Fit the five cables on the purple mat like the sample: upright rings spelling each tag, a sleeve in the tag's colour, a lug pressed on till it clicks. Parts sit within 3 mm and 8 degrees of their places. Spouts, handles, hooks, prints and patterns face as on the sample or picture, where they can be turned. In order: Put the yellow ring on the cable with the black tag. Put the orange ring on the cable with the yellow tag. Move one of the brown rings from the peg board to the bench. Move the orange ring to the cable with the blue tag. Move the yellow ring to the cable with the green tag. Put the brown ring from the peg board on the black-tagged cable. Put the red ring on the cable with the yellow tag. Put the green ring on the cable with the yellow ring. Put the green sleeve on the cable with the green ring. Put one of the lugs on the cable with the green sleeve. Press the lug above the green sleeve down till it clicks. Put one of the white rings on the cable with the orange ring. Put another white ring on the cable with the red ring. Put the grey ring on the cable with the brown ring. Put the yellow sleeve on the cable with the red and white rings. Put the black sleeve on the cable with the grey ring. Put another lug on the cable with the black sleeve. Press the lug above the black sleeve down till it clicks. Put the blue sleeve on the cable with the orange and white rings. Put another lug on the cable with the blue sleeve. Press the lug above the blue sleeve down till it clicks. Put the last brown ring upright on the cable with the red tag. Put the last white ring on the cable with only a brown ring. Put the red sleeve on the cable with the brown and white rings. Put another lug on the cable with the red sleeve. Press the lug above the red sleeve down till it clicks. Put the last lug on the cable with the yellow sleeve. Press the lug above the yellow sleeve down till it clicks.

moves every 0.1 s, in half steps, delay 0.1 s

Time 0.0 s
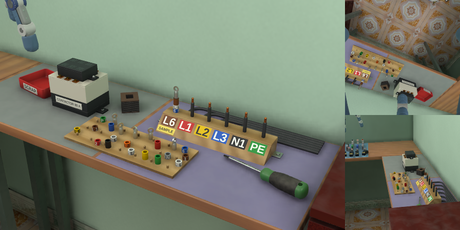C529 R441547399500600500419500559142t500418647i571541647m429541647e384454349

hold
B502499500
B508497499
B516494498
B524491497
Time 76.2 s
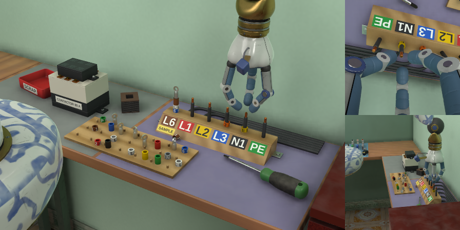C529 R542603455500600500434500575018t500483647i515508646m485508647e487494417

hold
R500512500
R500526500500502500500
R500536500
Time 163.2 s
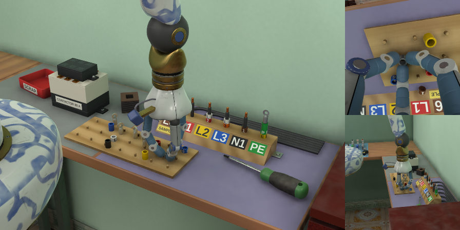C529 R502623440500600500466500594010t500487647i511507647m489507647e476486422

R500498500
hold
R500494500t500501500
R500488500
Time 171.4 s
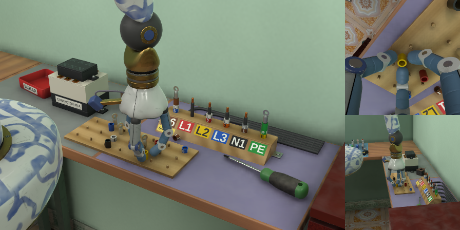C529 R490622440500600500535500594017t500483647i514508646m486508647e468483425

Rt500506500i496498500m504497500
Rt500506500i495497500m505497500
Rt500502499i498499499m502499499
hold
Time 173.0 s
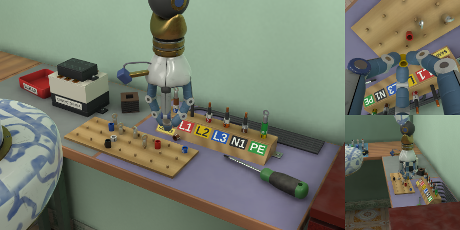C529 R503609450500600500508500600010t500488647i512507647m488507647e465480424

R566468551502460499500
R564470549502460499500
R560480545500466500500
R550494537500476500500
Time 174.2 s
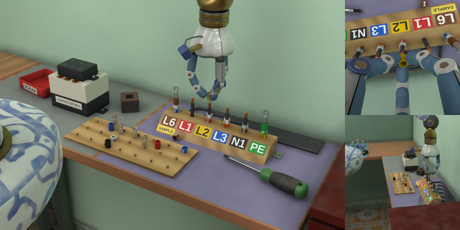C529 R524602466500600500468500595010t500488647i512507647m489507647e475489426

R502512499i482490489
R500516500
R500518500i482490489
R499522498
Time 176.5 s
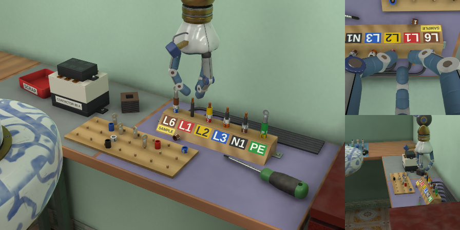C529 R514599463501600500451500587017t500483646i515508647m486508646e470482422

R428524480498460501500
R428526480500460500500
R426528481500460500500
R429530481498462501500
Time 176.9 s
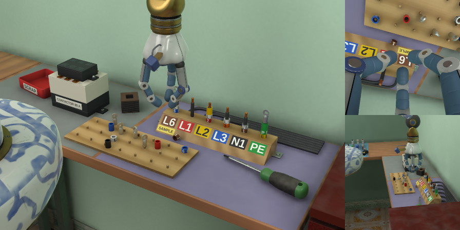C529 R499604458500600500428500569018t500483646i515509647m485509646e466478420

R432532482498462501500
R431534480499460503500
R431534480501460502500
R433534481500462500500
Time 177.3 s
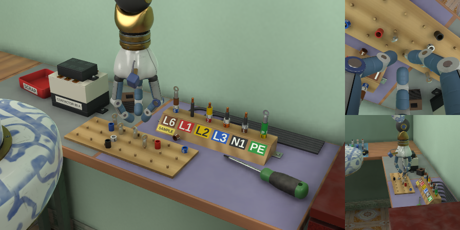C529 R484611454500600500411500546018t500483646i515509647m485509646e463477422

R439532482500472500500
R448528486500482500500
R469516492500490500500
hold
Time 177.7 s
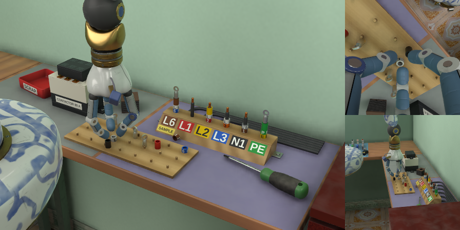C529 R472617451500600500404500526018t500483646i515509647m485509646e460479426

hold
hold
R502510499
R502518499
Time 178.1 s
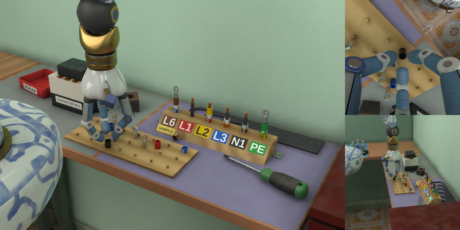C529 R470618450501600500403500524018t500483646i515509647m485509646e459479426

R502520499
R500516500
R499510498
hold
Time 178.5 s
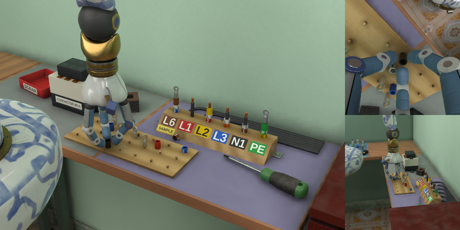C529 R470622450500600500403500525018t500483646i515509647m485509646e460482429

hold
hold
Rt500502501i497499500m501499501
Rt500504501i495497500m503498501
Rt500504500m504498500
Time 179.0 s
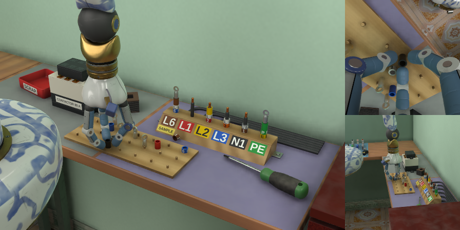C529 R470622450500600500403500525017t500484647i514508647m485509647e460482429

Rt500506500i495497500m505497500
Rt500506500i497498500m505497500
Rt500501499i498499499m502499499
hold
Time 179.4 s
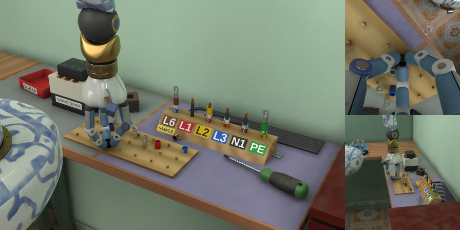C529 R470622450500600500403500525009t500488648i511506648m488507648e460482429

R500498500
R500496500
R500490500
R503486501500502500500
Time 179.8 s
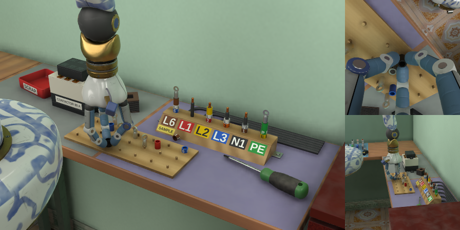C529 R470622450500600500403500525010t500487647i511506647m488507647e460482429

R517476501500504500500
R534470502500508500500
R557466504500520500500
R574468505500530500500
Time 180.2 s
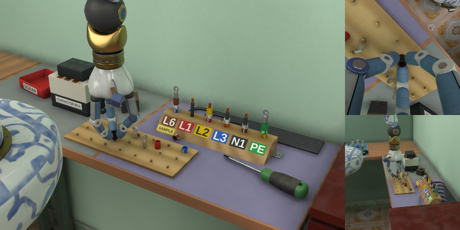C529 R475617450501600500404500529010t500487646i511506647m488507647e461479425

R584472506500536500500
R586474505500536500500
R586476505500536500500
R586478505500538500500
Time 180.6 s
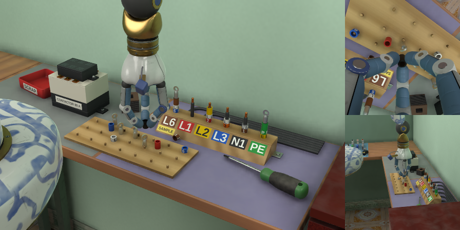C529 R492611452500600500415500552010t500487647i511506647m488507647e467478419

R586480505500538500500e521512499
R586482505500536500500
R584482506499536498500
R586484505499538498500m501498499
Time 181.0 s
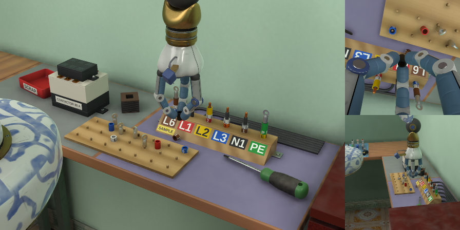C529 R510606453499600500431500573010t500487647i511506647m488507647e472480418

R586484505502538499500
R586484505502536499500
R588486503499536498500m502499499
R586488505499534498500i498499499
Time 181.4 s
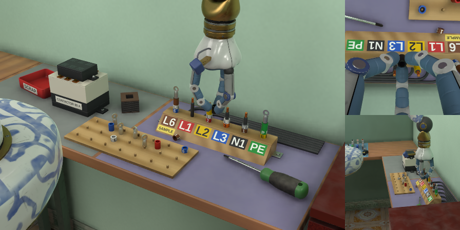C529 R528603454500600500453500588010t500487647i511506647m488506647e478485419

R573494506500524500500
R557498504502514499500
R532502501
hold
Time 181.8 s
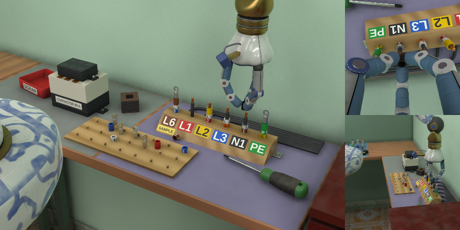C529 R542602455499600500468500595010t500487647i511506647m488507647e485493420

hold
hold
R500504500t500503499i497498498m504499498
R500508500t500507497i491495495m509495495
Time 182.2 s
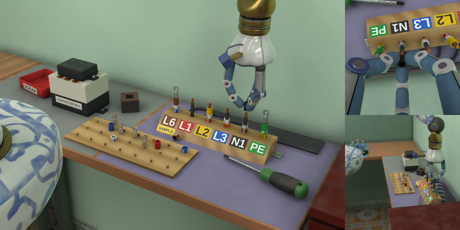C529 R542602455500600500468500595010t500487647i511506647m488507647e485494420

R499512498t500512495i485491491m515492492
R499512498t500514493i482490488m517490489
R500514500t500513493
R500518500
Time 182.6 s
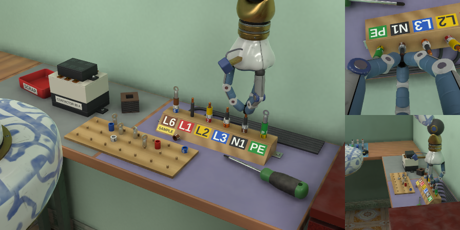C529 R542604455500600500468500595007t500489646i509505646m490506646e486495420

R500522500
R500524500i483491489
R500526500
R500528500
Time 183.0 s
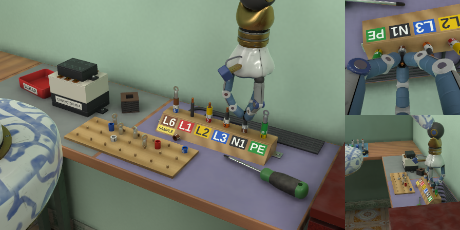C529 R542609455500600500468500595006t500489646i509505646m490506646e487497421

R500520500
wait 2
Rt500506497i491495495m508495496
R500502500t500499500i499500500m501500500
R500500500i501500500m499500500
R500494500t500499500i501501500m499501500
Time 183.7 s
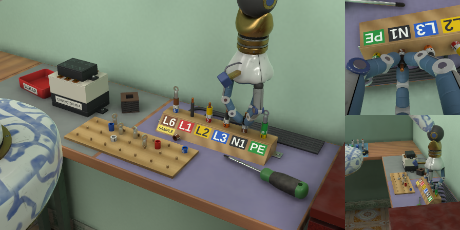C529 R542611455500600500468500595009t500487646i510505646m489507646e488499421

R500474500t500498500i502501500m499501500
R497452499t500498500m498501500
R482440497500496500500t500498500i502501500
R460444497500490500500t500498500i503502500
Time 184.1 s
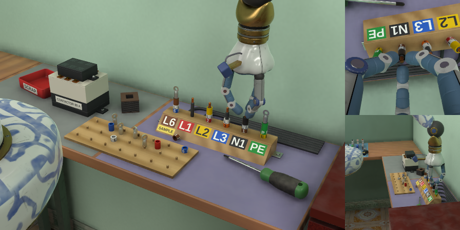C529 R542605455500600500467500595013t500485646i512506646m487508646e486496420

R431468496500482500500
R409494494498476501500m499500500
R396516493498474501500t500499500
R396528493498474501500
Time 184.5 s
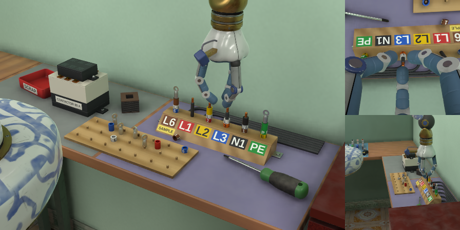C529 R526600454500600500455500589017t500484646i514508646m486508646e478485418

R396536493500474500500
R399540493501474502500
R400542492499474503500
R405544492498476501500e473500524
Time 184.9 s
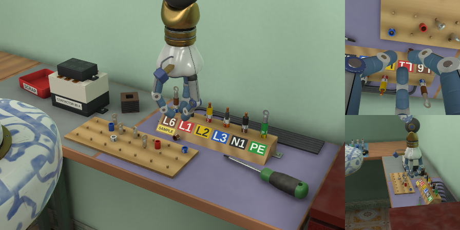C529 R505608452500600500439500579018t500483646i515508646m486508646e471480418

R420538494500482500500e476504525
R440528495500488500500
R467516497
hold
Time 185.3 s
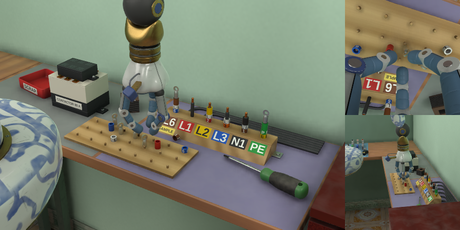C529 R490615451501600500430500571018t500483646i515508646m486508646e466480423

hold
hold
R500510500
R500522500500498500500
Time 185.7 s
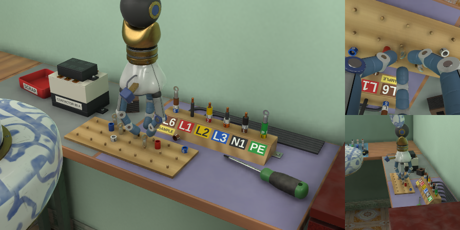C529 R490615451500600500430500571018t500483646i515508646m486508646e466480423

R501530502
R501528502
R500522500
R500514500
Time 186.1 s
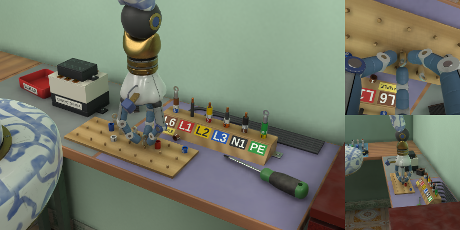C529 R490621451500600500429500571018t500483646i515508646m486508646e468484426

hold
hold
hold
Rt500502500i498499500m502499500
Rt500505500i496498500m504498500
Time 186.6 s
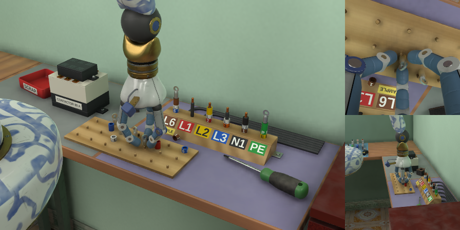C529 R490623451500600500429500571018t500483646i515508646m486508646e469485427

hold
Rt500505500i496498500m504498500
Rt500505500i496498500m504498500
Ri496498500m504498500
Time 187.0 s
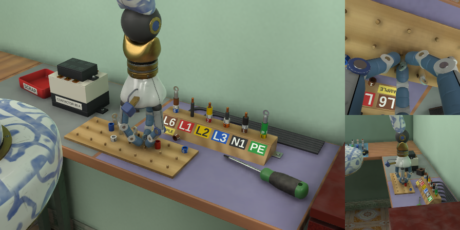C529 R490622451500600500429500571008t500488647i511506647m489506647e469485427

Rt500501499i499499499m501499499
hold
hold
R500498500
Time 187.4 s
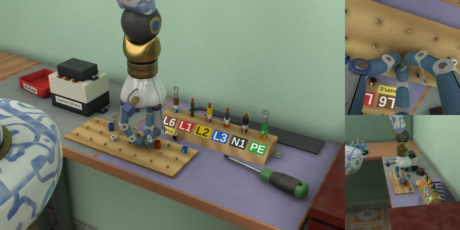C529 R490622451500600500429500571008t500489646i511506647m490506646e469485427

R500496500
R500492500
R500484500m501500500
R506468498500506500500
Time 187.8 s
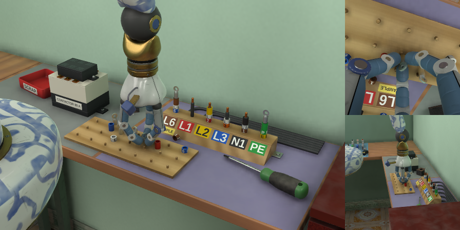C529 R490621451500600500429500571008t500489646i511506646m490506646e469485426

R516454499500512500500
R534448502500524500500
R551452505500534500500
R564460504498538501500
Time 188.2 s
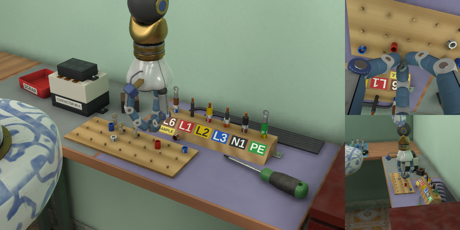C529 R494612451501600500439500579008t500489646i511506646m490506647e467480422

R569468504498538501500
R571476504500538500500
R574480505502540499500
R577484505500540500500
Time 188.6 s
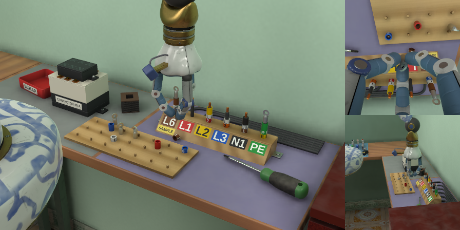C529 R509606452500600500463500593008t500489646i511506646m490506647e469480420

R577488505500540500500
R577490505500540500500
R576492504501538497500
R576494504501538497500m502499499
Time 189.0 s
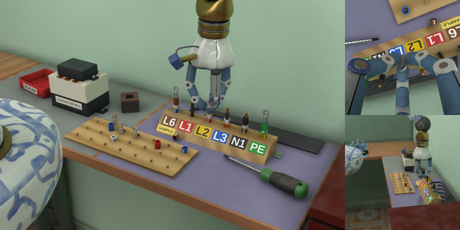C529 R525603454499600500491500600008t500489646i511506646m490506647e474484421

R574496505502538499500
R570498505500530500500
R560498505500520500500m501499499
R536500501
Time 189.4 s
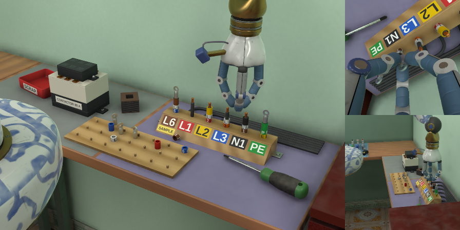C529 R539602455499600500514500599008t500489646i511506646m490506646e481492423

R512500500
Ri498499499
hold
R500500500
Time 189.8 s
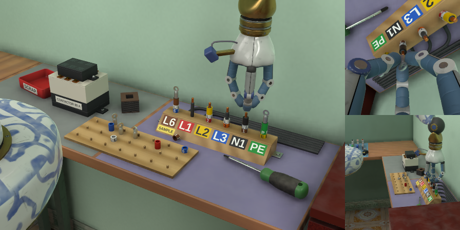C529 R542602455499600500517500599008t500489646i511506646m490506646e483495423

R500502500
R500506500
R500510500499502498500
R500510500
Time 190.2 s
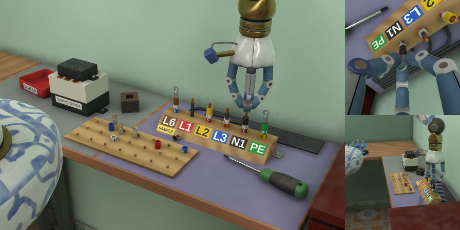C529 R542603455500600500517500599008t500489646i511506646m490506646e483495423

R500512500500500500500e498508508
R500514500
hold
hold
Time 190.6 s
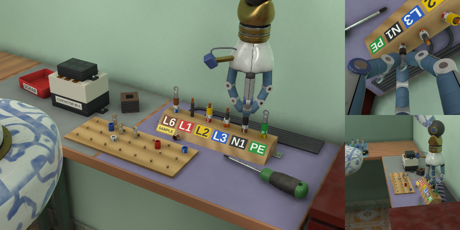C529 R542606455500600500517500599008t500489646i511506646m490506646e483497425

R500500500
R500500500
Rt500501500i499499500m501500500
Rt500501500
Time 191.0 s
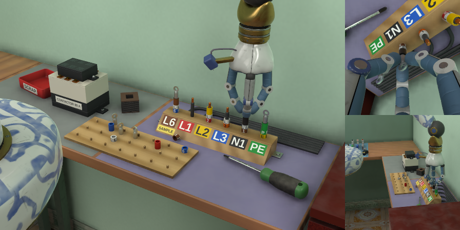C529 R542606455500600500517500599008t500489646i511506646m490506646e483497425

Rt500499500i501500500m499500500
Rt500498500i501501500m499500500
Rt500497500i502501500m498501500
Rt500497500i503502500m497502500
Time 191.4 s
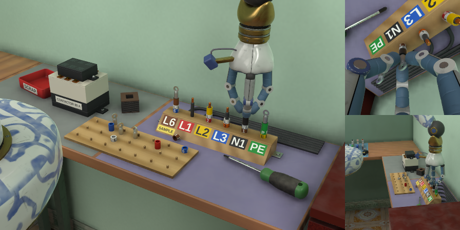C529 R542606455500600500517500599010t500487647i512507647m489506646e483497425

Rt500496500m497502500
Rm497502500
hold
hold
Ri501500500
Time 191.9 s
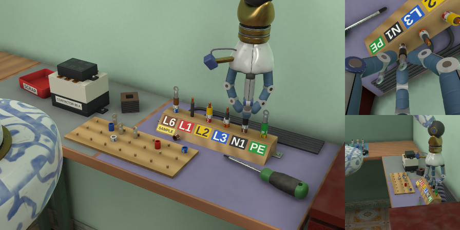C529 R542606455500600500517500599018t500483647i514508647m485508646e483497425

R500496500
R500492500500498500500
R500486500500486500500
R500482500500472500500
R500480500500464500500
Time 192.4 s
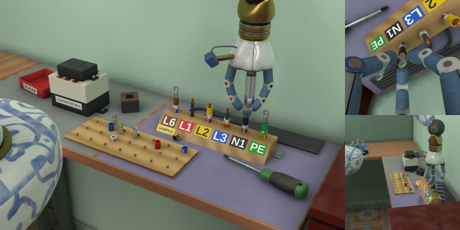C529 R542604455500600500511500599018t500483647i515508647m485508646e483496424

R498480501500464500500
R500482500500464500500
R500484500500464500500
R500490500500464500500
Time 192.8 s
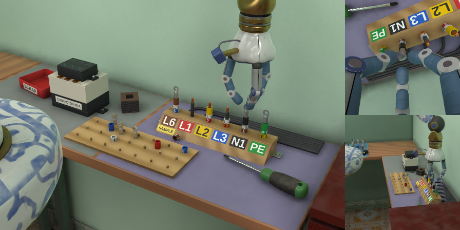C529 R542600455500600500484500599018t500483647i515508647m485508646e483494422

R498496501501464502500
R500500500501464502500
R502500499500464500500
R500500500500464500500
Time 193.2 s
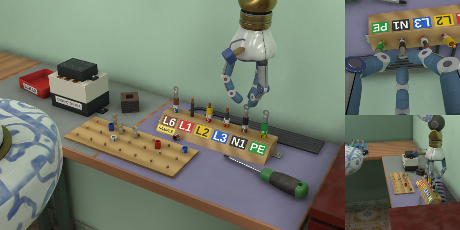C529 R542600455500600500459500591018t500483647i515508647m485509646e484493419

R498500501500464500500
R500500500500464500500
R500498500500464500500
R500498500500464500500
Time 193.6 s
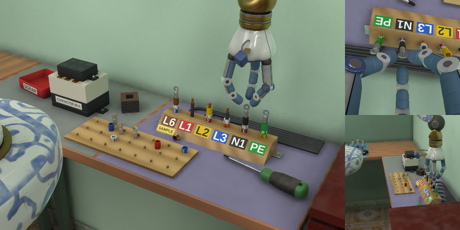C529 R542600455500600500437500578018t500483647i515508647m485509646e486493418

R500500500500464500500
R498500501500464500500
R500500500500466500500
R500498500500478500500
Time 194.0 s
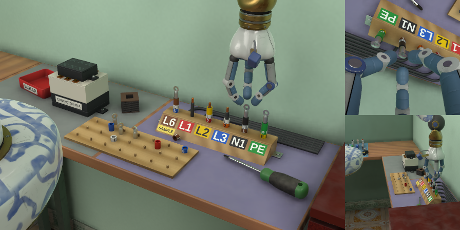C529 R542599455500600500419500559018t500483647i515508647m485509646e487493416

R500500500
hold
hold
Rt500503500i497499500m502499500
Rt500505500i495498500m504498500
